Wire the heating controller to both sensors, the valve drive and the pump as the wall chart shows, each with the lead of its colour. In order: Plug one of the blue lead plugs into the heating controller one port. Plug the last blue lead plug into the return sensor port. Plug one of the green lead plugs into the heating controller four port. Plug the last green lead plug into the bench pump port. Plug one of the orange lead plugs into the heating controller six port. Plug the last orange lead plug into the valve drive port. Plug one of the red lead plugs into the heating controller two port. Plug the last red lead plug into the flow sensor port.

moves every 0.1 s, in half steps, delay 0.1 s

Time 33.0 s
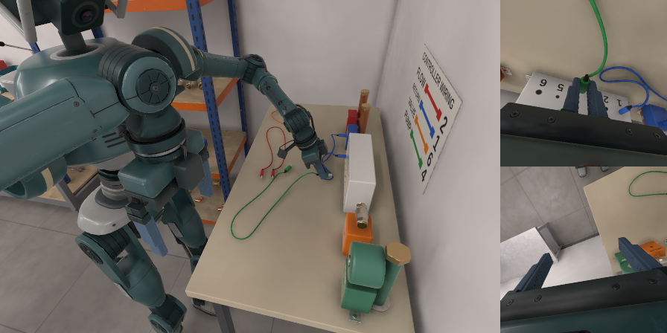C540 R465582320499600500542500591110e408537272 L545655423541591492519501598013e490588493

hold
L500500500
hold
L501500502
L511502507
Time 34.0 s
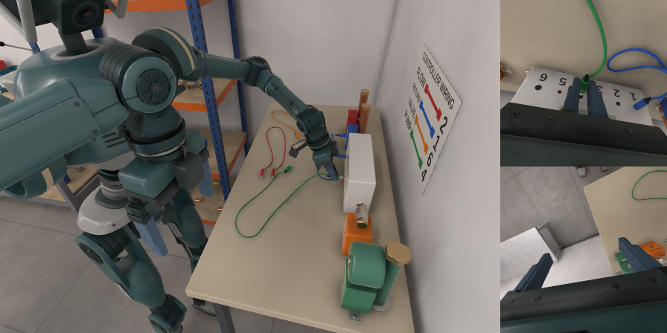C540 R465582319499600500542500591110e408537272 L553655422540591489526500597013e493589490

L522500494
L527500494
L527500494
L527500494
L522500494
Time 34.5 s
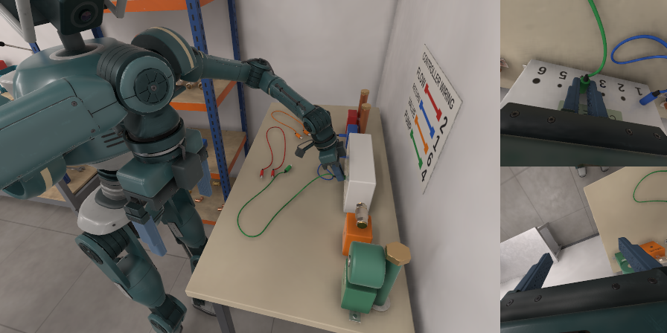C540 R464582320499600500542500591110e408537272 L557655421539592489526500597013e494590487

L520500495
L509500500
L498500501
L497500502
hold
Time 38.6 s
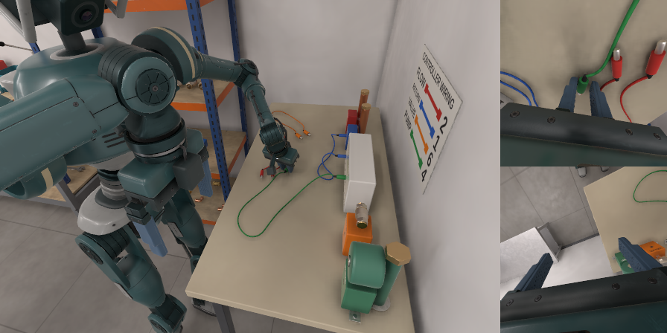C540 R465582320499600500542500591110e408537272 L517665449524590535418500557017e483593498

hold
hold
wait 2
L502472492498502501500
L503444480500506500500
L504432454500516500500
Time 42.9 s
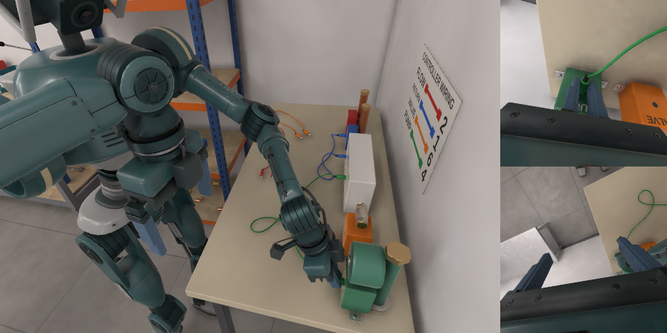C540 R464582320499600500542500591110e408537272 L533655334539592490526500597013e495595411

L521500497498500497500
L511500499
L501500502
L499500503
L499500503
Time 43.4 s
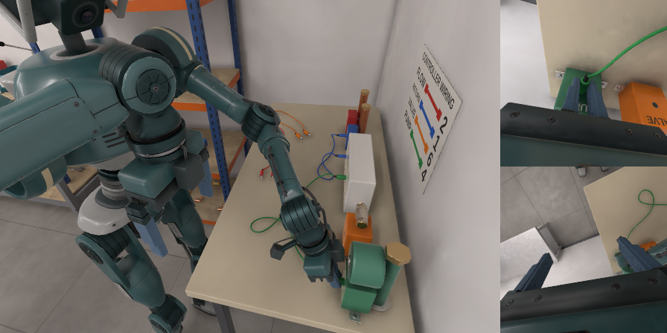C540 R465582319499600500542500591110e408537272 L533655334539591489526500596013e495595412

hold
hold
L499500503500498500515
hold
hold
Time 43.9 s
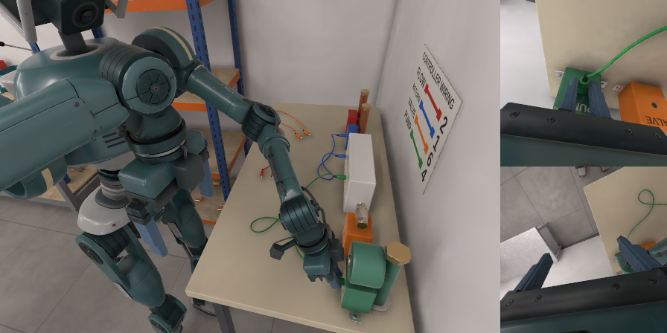C540 R465582319499600500542500591110e408537272 L533655334540591489526500597023e496596413

hold
L498496501
L489478513
L481460531500502500500
L485466563500506500500e534496577
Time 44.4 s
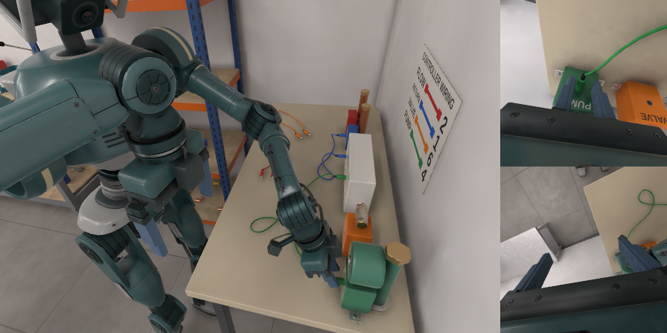C540 R465582319499600500542500591110e408537272 L531652336540591489526500597028e496596415

L495484593500510500500
L500500610500512500500
L500504610500514500500
L502504609502514499500
L502504609503514501500e504488617
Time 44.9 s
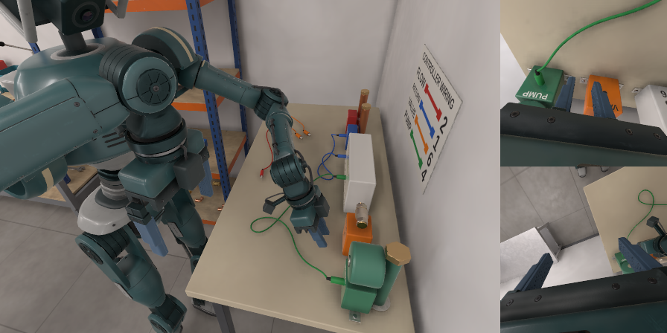C540 R465582320499600500542500591110e408537272 L530649360539591484535501593028e504596441

L502506609501514502500e497482617
L502506609500516500500e487478615
L502504609500516500500
L502504609500516500500
L503504606500516500500
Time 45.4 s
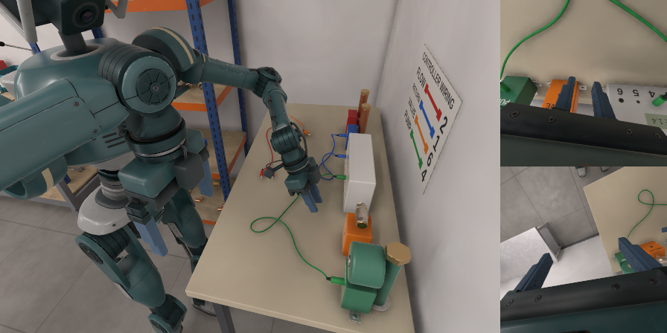C540 R465582320499600500542500591110e408537272 L531650392537591479549500587028e500590477

L503504606500516500500
L502504609500516500500
L501504607500518500500
L501504607502518499500
L503504606502516499500
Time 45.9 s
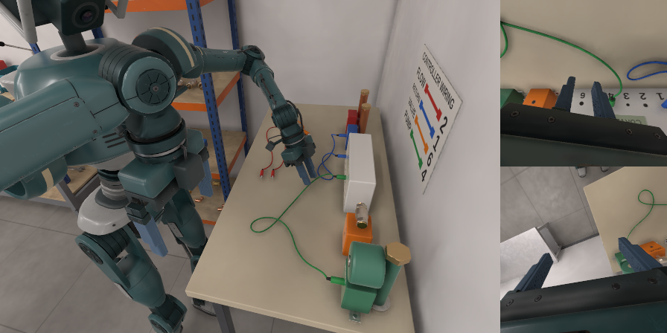C540 R465582320499600500542500591110e408538272 L532651417534590473561500579028e489582497

L504504608500516500500
L504502608500518500500
L502504609500518500500
L502504609500516500500
L502504609502516499500
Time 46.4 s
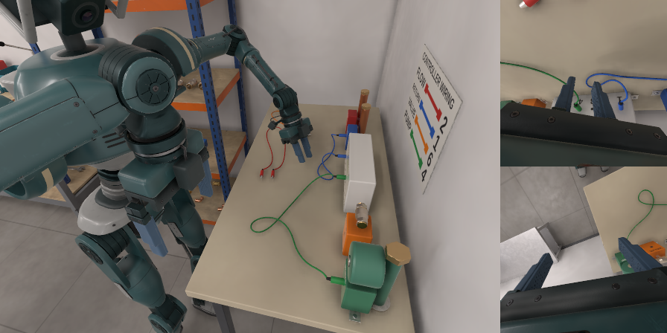C540 R465582320499600500542500591110e408538272 L532652446529590469573500569028e475568513

L505502610502516499500
L502504609502516499500
L502504609500516500500
L501504607500516500500
L502504609500516500500
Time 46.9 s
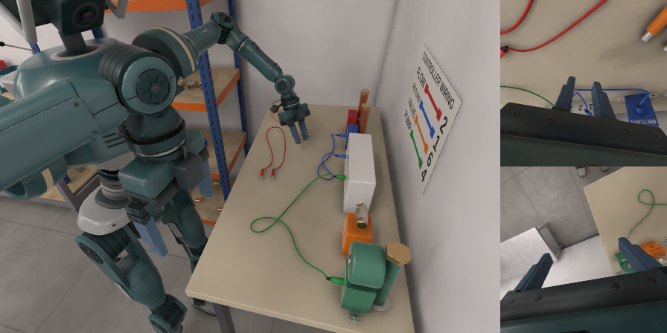C540 R465582319499600500542500591110e408538272 L533652474525590465581500558028e465558518

L501508607500514500500
L502512605502514499500
L501522587502512499500
L501532566500510500500
L502524536
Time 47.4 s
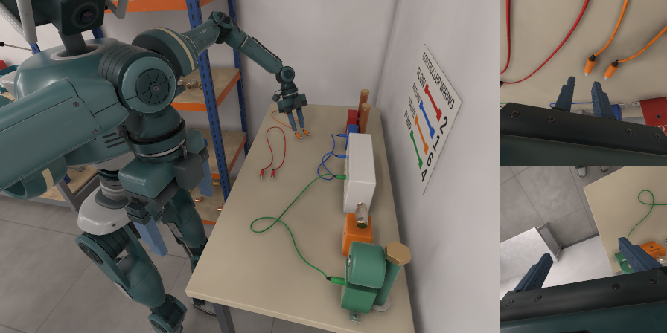C540 R465582320499600500542500591110e408537272 L533656500521590463588500548028e463558519

hold
L500500500502500499500
hold
hold
L498516497
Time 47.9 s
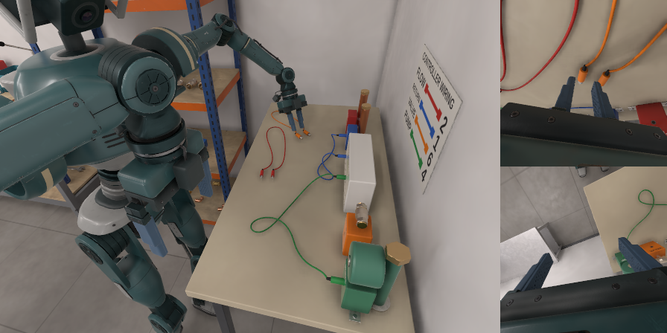C540 R465582319499600500542500591110e408537272 L533658503520590462588500547028e465560518

L499530494
L500534491
L504528491
L504520491
L503514494
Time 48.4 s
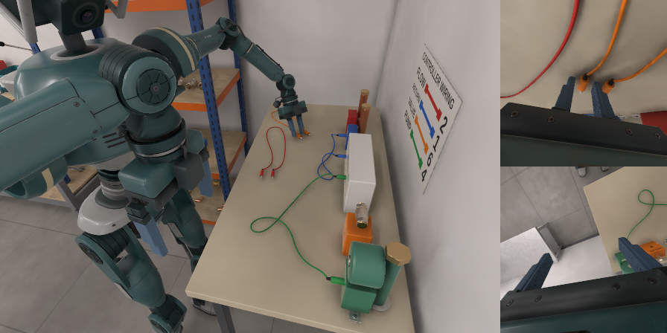C540 R465582320499600500542500591110e408537272 L533665501520590462588500547028e468563517

hold
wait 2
L499504498500500500471
hold
hold
L505504502
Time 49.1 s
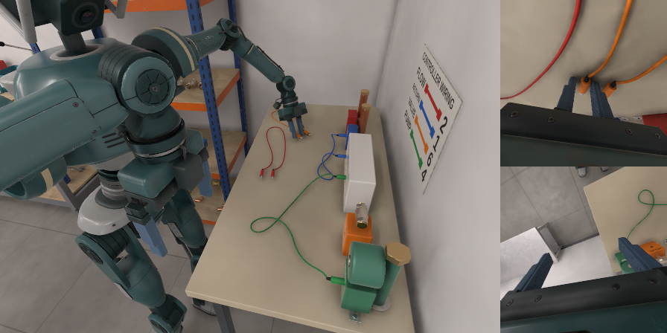C540 R465582319499600500542500591110e408537272 L533665501520590462588500547020e469563516

hold
hold
hold
hold
L503476494500498500500
L505446481500496500500
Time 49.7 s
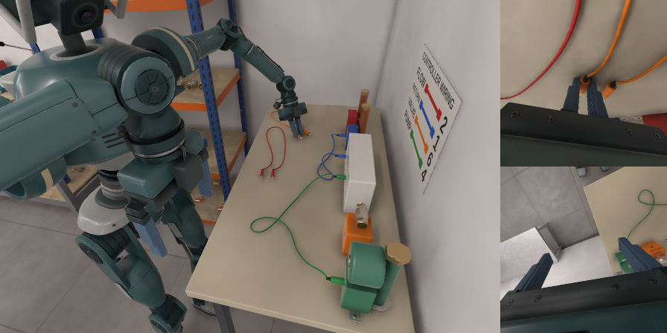C540 R465582319499600500542500591110e408538272 L533665501520591462588500547013e469563516

L504432454500490500500
L501438426500482500500e468474513
L505460403498476501500
L507482390497474499500
L505498387498474501500
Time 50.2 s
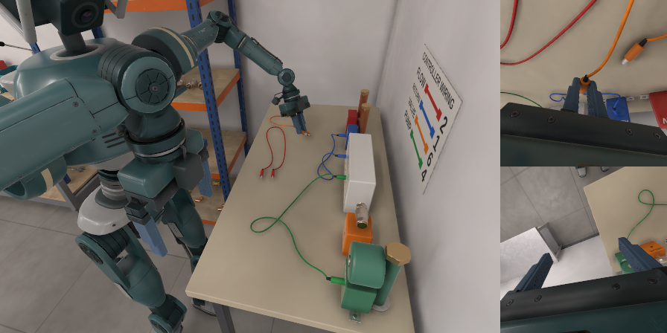C540 R465582320499600500542500591110e408537272 L535652481526591467579500561013e463557519

L504498385498472501500
L505500387498470501500
L504500390498470501500
L506498389498470501500
L506496389500470500500
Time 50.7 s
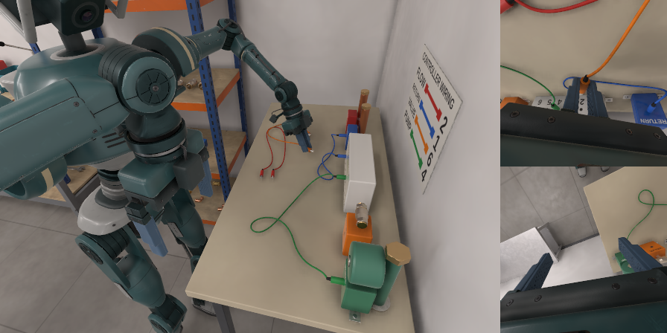C540 R465582320499600500542500591110e408537272 L536652451533590473561501579013e473566514

L506498389500470500500
L507498390499470498500
L506498389500470500500e566554435
L506498389500472500500
L512506392500474500500
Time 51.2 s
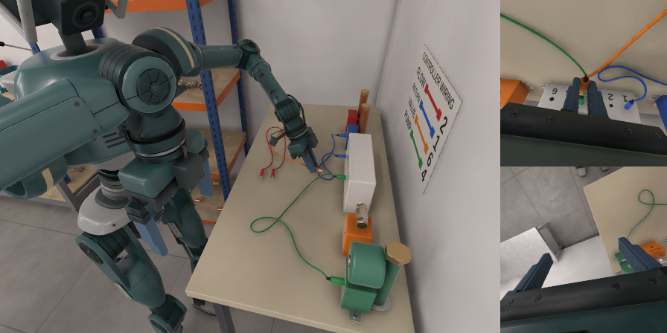C540 R465582320499600500542501591110e408537272 L537651425539590482541500591013e486578503

L520514397498478501500
L527522418498484501500
L527524443500490500500
L517516470
L507506489
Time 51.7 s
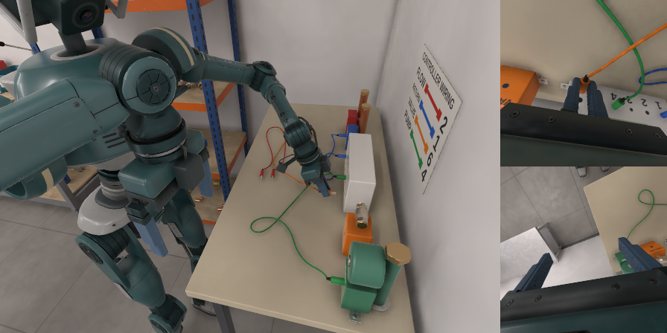C540 R465582319499600500542500591110e408537272 L543655403541590489526500596013e498590481

hold
hold
L510498506
L521496509500498500500
L526496506
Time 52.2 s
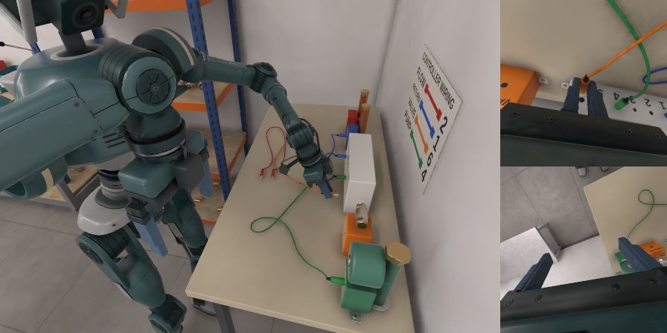C540 R465582319499600500542500591110e408537272 L545656404541590489526500596013e498591479

L524498498
L520498495
L519500494
L522500494
L527500494
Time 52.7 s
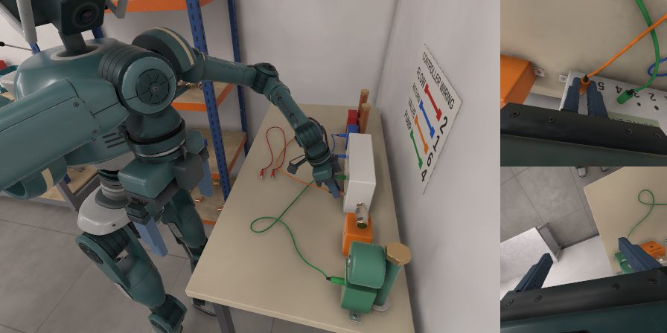C540 R465582319499600500542500591110e408537272 L550655403541590489526500597013e500591477

L527500494
L528500493
L525500495
L521500497
L511500499
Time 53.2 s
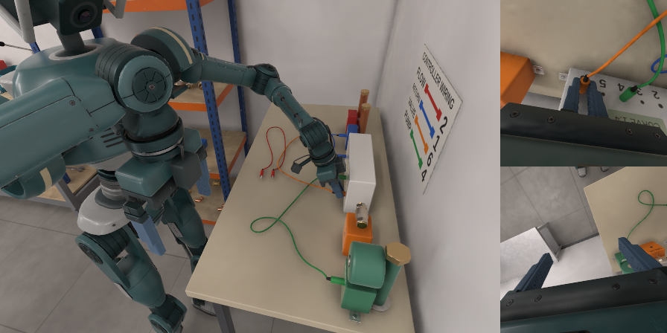C540 R464582320499600500542500591110e408537272 L552655402540591489526500597013e500591475

L501500502
L497500502
hold
L498500501
hold
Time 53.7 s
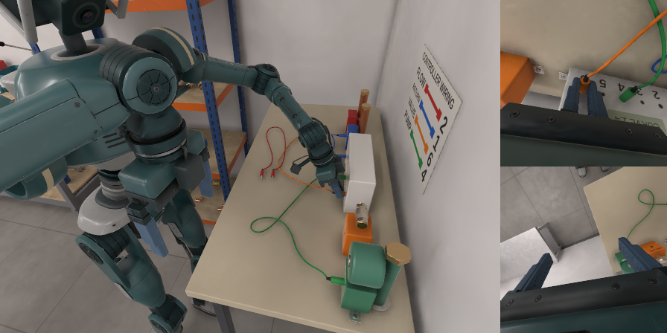C540 R465582319499600500542500591110e408538272 L552655402541590489526500597013e500591476

hold
L498500501500500500515
hold
hold
hold
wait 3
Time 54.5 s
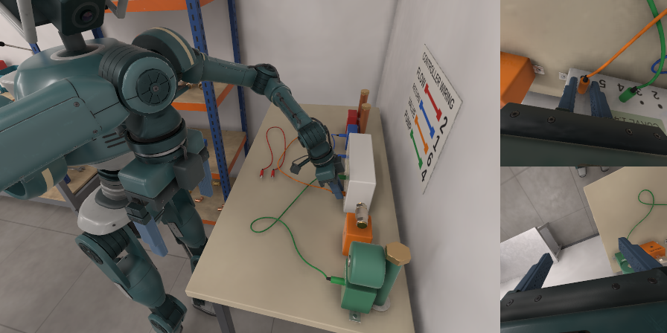C540 R465582320499600500542500591110e408537272 L552655403541590489526500597027e500591476

hold
hold
L493486511e501484513
L483464526500498500500
L480460555500490500500
L484480590500480500500
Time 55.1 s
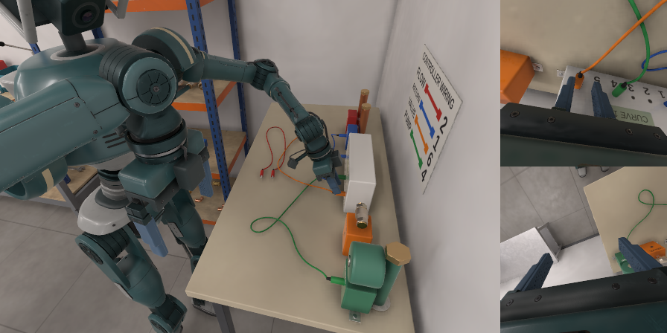C540 R465582319499600500542500591110e408538272 L549650406542590489525500597028e500588480

L491498611500470500500
L495506618500466500500
L495506618498464501500
L494506619499464503500
L494506616501462502500
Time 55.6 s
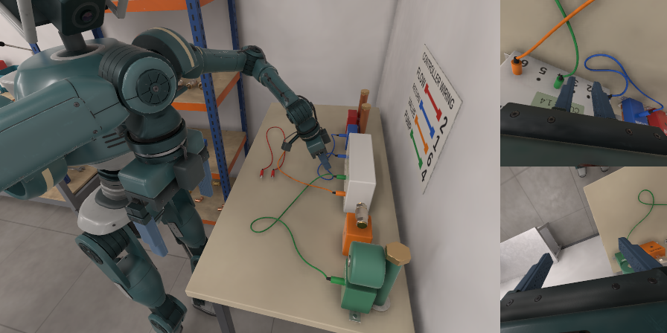C540 R465582319499600500542500591110e408538272 L547650435543590501497501600028e490582497

L496506615500462500500
L494508616500462500500
L494506619501460502500
L494506619501460502500
L495506618500462500500
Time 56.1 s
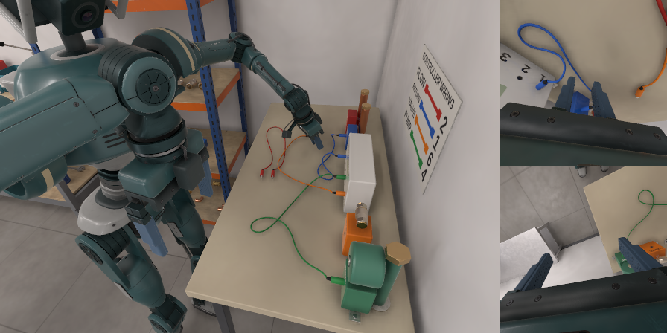C540 R465582320499600500542500591110e408538272 L546651466539591516462500593028e479573509

L494508616500464500500
L494510616500466500500
L494520602500472500500
L495532584500478500500
L496530553501486502500
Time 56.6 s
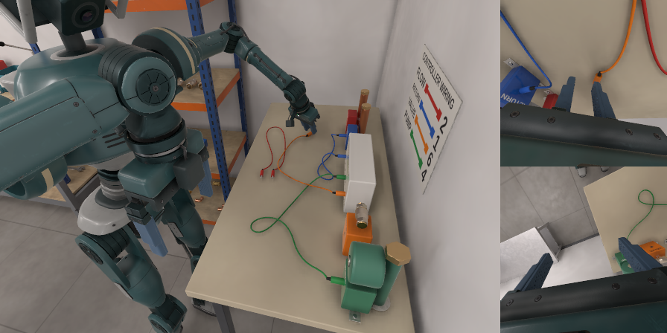C540 R465582320499600500542500591110e408538272 L544655495533591526437501578028e472566514

L498516522
L499504503500498500500
hold
hold
L501508506
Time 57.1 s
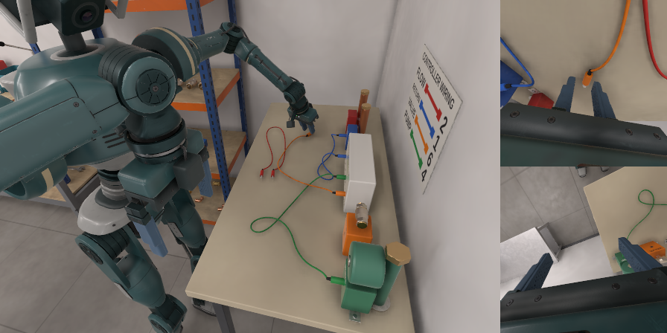C540 R465582319499600500542500591110e408538272 L544658500532591528433500574028e472566514

L501518518
L503528521
L506530515
L508526509
L506518506
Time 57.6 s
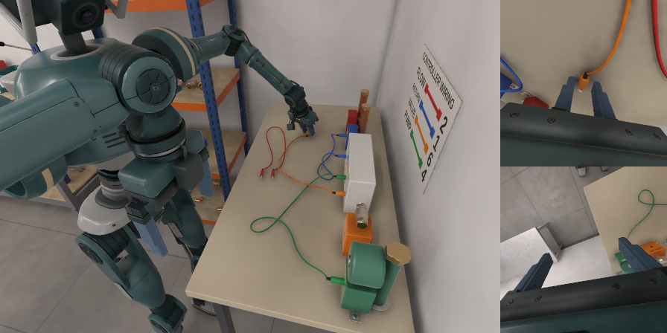C540 R465582320499600500542500591110e408538272 L545664503532591528433500574028e473568514

L504510502
hold
hold
L501502502500498500471
hold
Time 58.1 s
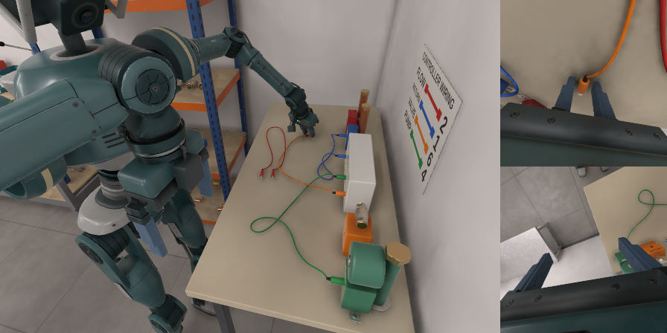C540 R465582319499600500542500591110e408537272 L545665504532591528433500574028e474569513

hold
hold
hold
hold
L501496497
L501474493500502500500
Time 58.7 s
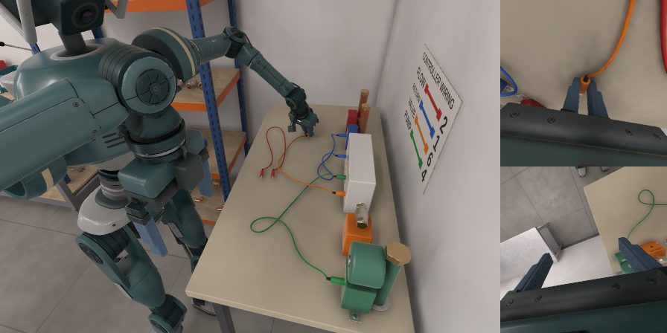C540 R465582319499600500542500591110e408538272 L545665504531591528433500574013e474570513

L500446484500506500500
L496432456500512500500
L490440425500516500500
L487464404500520500500
L487486392500520500500
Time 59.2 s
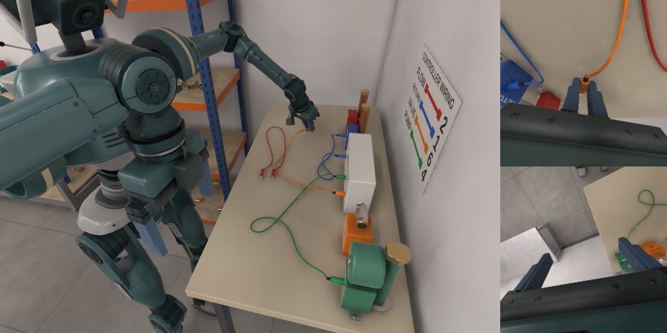C540 R465582319499600500542500591110e408537272 L544652492534591525440500580013e472565515

L486498386500522500500
L485498384500524500500e532526480
L485498384500526500500e535530473
L485498384500526500500
L481502386498526501500
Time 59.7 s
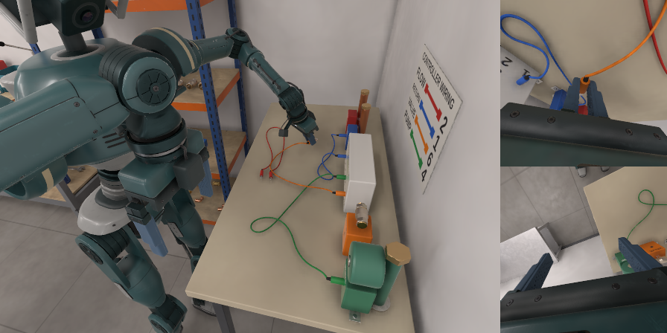C540 R465582320499600500542500591110e408538272 L541651466539590518456500590013e478571510

L485500384500526500500
L486498386500526500500
L485500384500528500500
L484500387500528500500e541536442
L483498385500528500500e541534435
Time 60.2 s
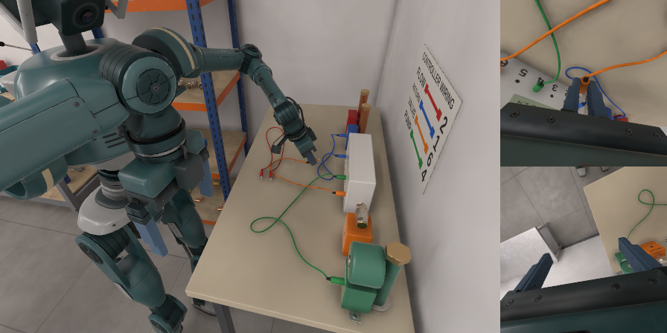C540 R465582319499600500542500591110e408537272 L536651433542591508482500598013e490584495

L485498384500526500500e540534429
L483500385500526500500e538530425
L484500387500526500500
L486498386499524498500
L483498385497524499500
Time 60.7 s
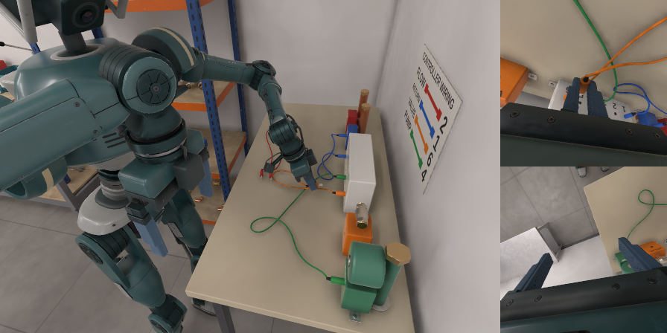C540 R465582319499600500542501591110e408537272 L532651405542591499503500600013e498591480

L485498384500522500500
L494506388500520500500
L503514392500520500500e513510410
L516520415500514500500e508504424
L524524441500508500500
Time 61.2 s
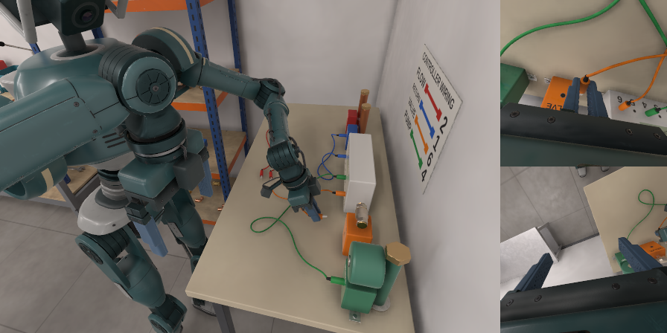C540 R465582319499600500542500591110e408537272 L530652376541591491523500597013e503596456

L519516469497504499500
hold
hold
hold
L512500505
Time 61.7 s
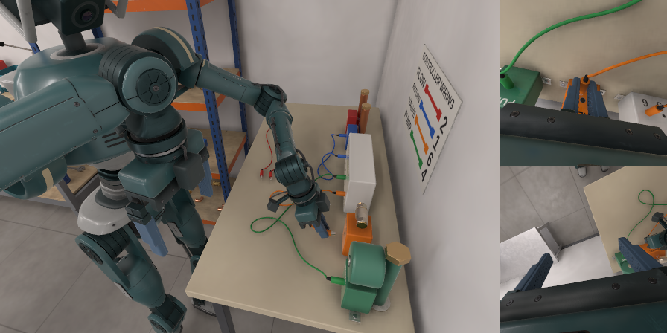C540 R465582320499600500542500591110e408537272 L534655368541591488526501596013e503597448

L523500508501498502500
L526498506
L523498501
L520498495
L520500495
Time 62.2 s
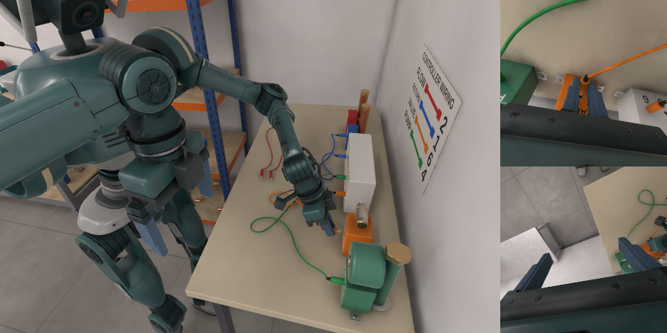C540 R465582320499600500542500591110e408537272 L538655369540591489526500597013e504596448

L522500494
L527500494
L528500493
L529500495
L523500496
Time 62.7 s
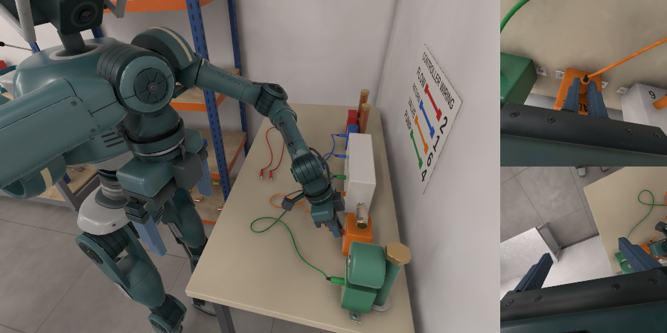C540 R464582320499600500542500591110e408537272 L542655367539592489526500597014e504596446

L521500497
L511500499
L501500502
L498500504
hold
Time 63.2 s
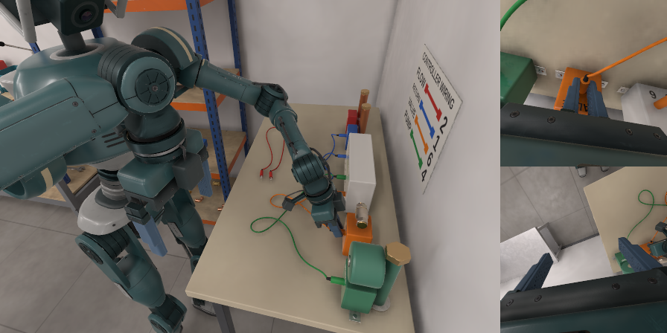C540 R465582319499600500542500591110e408537272 L542655367540591489526500597013e504596446

hold
L498500501502500499512
hold
hold
hold
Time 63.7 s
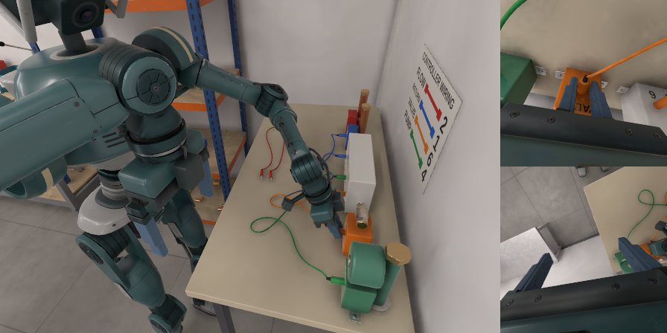C540 R465582320499600500542500591110e408537272 L542655368540591489526500597025e504596446

L498496501
L485478511
L474462526500504500500e508482539
L463468553500518500500e503480574
L456486576500532500500e493482605
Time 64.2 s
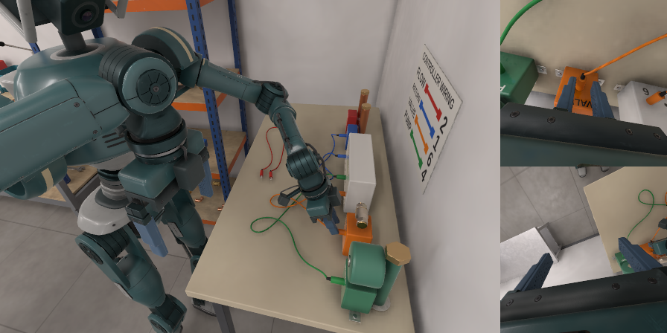C540 R465582319499600500542500591110e408537272 L539651370540591489527500596025e505594450

L452500589500540500500e481480621
L454506593500546500500
L456508592500550500500
L454508593500552500500
L453506591500552500500
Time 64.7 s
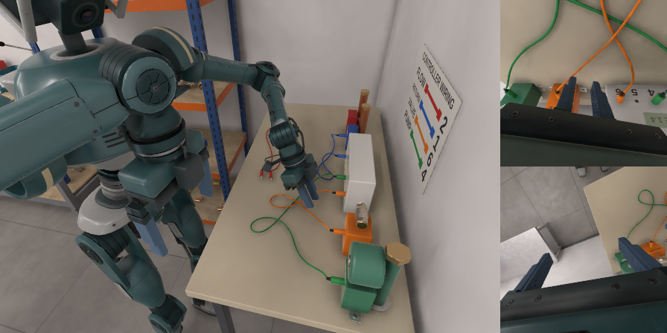C540 R465582319499600500542500591110e408537272 L528650392534591475559500580025e499588480

L453508591500552500500
L456506592500554500500
L454508593502554499500
L454506593502552499500
L454508593502552499500
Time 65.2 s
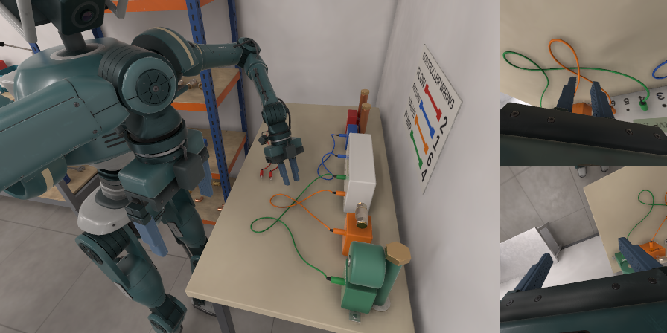C540 R465582320499600500542500591110e408537272 L516651416519590462590500544025e484575505

L455510595500550500500
L456516592500546500500
L463526576499538498500
L471532558500528500500
L484524532502516499500
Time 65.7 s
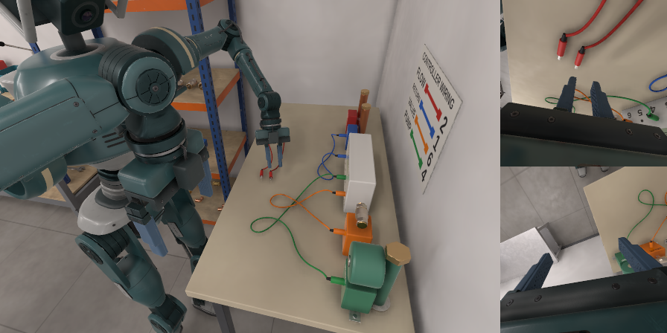C540 R465582320499600500542500591110e408537272 L504655440502590457600500504025e469563516

hold
hold
hold
L497514495
L494528490
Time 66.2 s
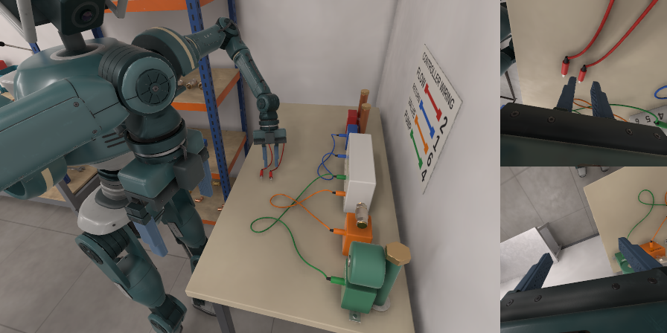C540 R465582319499600500542500591110e408537272 L502658444499591458600499497025e468563516

L495534487
L500528488
L500522491500502500500
L499514494
L500508496
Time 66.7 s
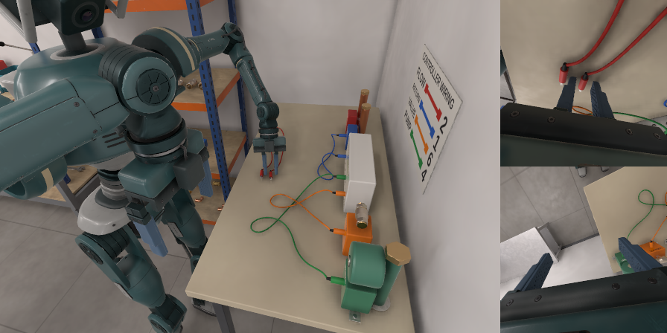C540 R465582319499600500542500591110e408537272 L501665441499591458600500497025e472567514

hold
L500502500500500500474
hold
hold
hold
